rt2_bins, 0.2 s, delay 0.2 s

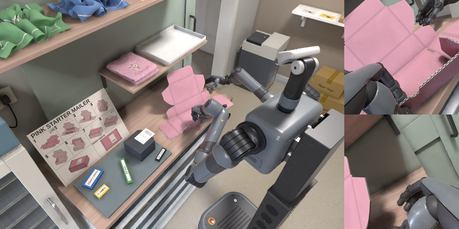R 657 -229 912, 3 94 -33, 100 -3 -1, 40, tips 17 19 123, 26 75 124, 6 75 125, -15 76 121. L 473 -3 898, 2 -1 -100, -99 13 -3, 0, tips 17 -23 123, 23 -37 119, 6 -39 120, -13 -47 121. Base. Camera -211 750 1933, 55 -44 -71, -62 -78 0

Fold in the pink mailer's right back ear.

0 101 139 128 128 128 128 149 128 128 128 128 128 128 128 128 128 128 128 128 128 128 128 128 128 128 255 128 128 128 128 128 128 128 128 128 128 128 128 128 128 128
